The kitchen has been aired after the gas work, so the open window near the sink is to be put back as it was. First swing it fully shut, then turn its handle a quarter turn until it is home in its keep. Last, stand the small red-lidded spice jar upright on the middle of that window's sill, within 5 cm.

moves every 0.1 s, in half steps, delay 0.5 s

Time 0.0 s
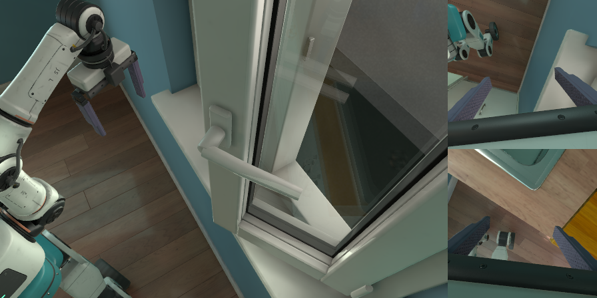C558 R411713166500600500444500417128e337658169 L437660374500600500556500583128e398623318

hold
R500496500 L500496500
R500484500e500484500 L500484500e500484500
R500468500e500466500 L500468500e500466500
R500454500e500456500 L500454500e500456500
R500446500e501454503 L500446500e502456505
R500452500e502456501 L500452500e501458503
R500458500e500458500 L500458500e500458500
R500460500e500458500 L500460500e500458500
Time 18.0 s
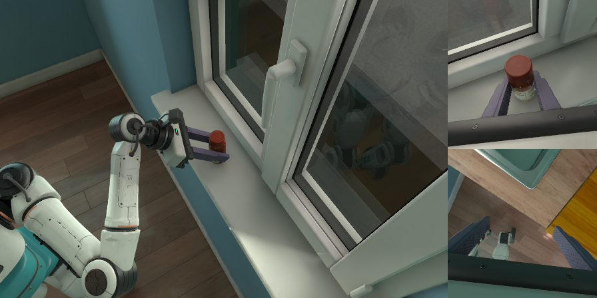C558 R411688166500600500444500417128e337634169 L499684363574564520526500404041e442674283

L515470472502508501500
L526474451500516500500
L538488429501522498500
L544502417501528498500
L539510426500524500500
L531512442500518500500
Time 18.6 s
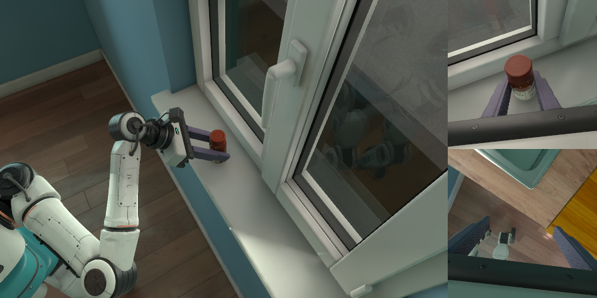C558 R411688166500600500444500417128e337634169 L500682363574565520526500404041e442673283

L520510463498512499500
L510506481498508499500
L504500493
hold
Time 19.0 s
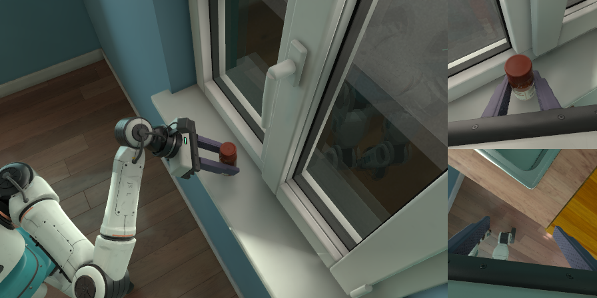C558 R411688166500600500444500417128e337634169 L507679349576564509511501401041e439672279

hold
hold
L500504500
L500510500
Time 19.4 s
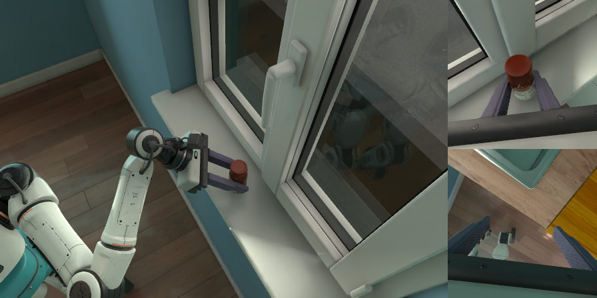C558 R411688166500600500444500417128e337634169 L512682340577564501501500400041e437673277

L498512499
L498512499
L500510500
L500508500
hold
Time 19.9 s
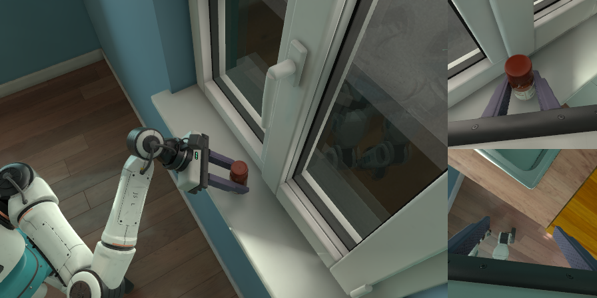C558 R411688166500600500444500417128e337634169 L512682339577564501501500400041e437674277

hold
hold
L500502500502500501534
hold
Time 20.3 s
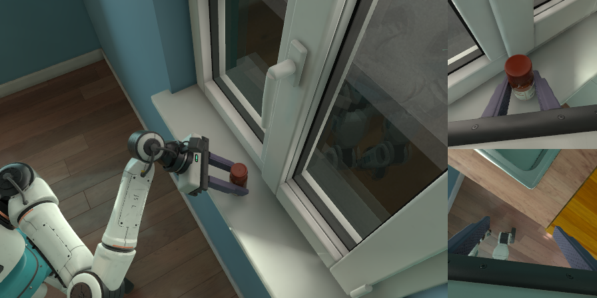C558 R411688166500600500444500417128e337634169 L512684339577564500501500400041e437675276

hold
hold
hold
L500500500
L498500499
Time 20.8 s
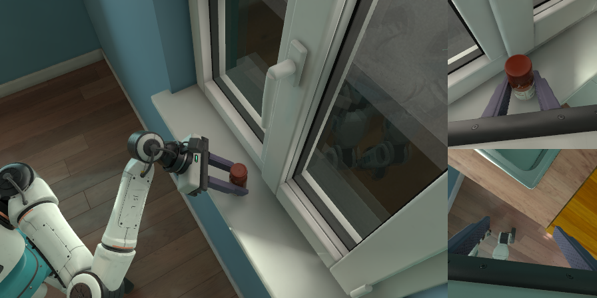C558 R411688166500600500444500417128e337634169 L512684339577564501501501400041e437675276

L487496500
L471492498
L455488499
L446488499
L438490494
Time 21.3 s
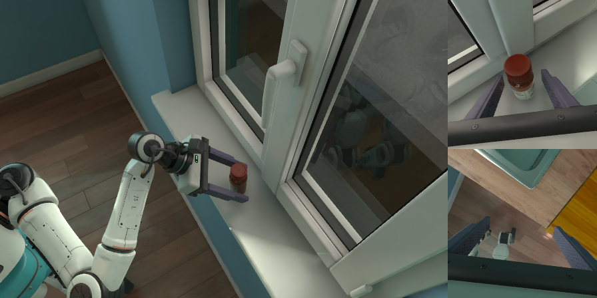C558 R411688166500600500444500417128e337634169 L512685339577564501501501400075e436676276

L430490490
L432490487e489508492
L440492486e495516497
L454498489499500502500e498516499
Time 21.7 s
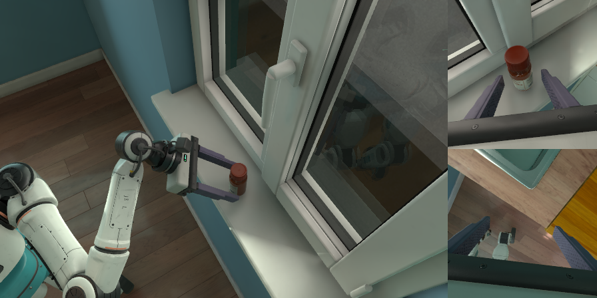C558 R411688166500600500444500417128e337634169 L504683339577564501501501400075e435675275

L471498491e503512504
L487500495
L496500498
hold
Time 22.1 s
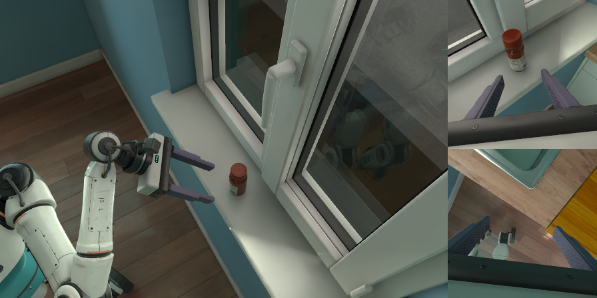C558 R411688166500600500444500417128e337634169 L490681337577564501501501400075e431675272

L500500500
hold
hold
hold
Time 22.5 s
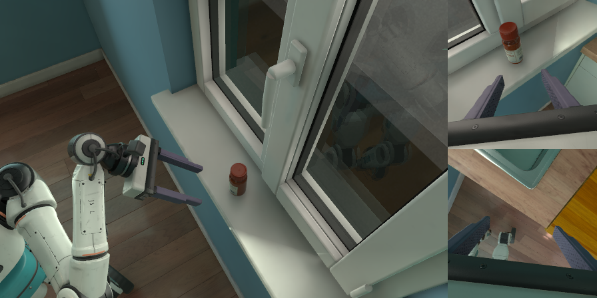C558 R411688166500600500444500417128e337633169 L485680335577564501501500400075e431678272

hold
hold
hold
hold
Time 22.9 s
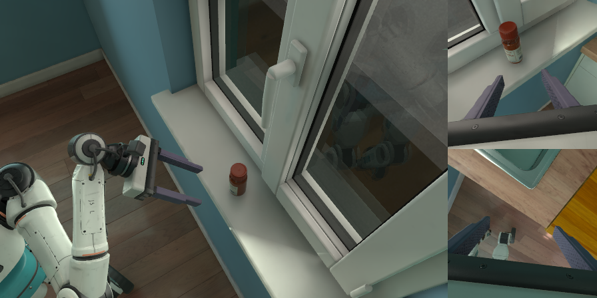C558 R411688166500600500444500417128e337633169 L484680335576564501501500400075e431678272

hold
hold
hold
hold
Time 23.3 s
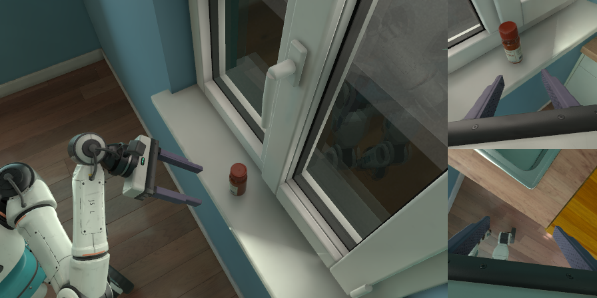C558 R411688166500600500444500417128e337633169 L485680335576564501501500400075e431678272

done
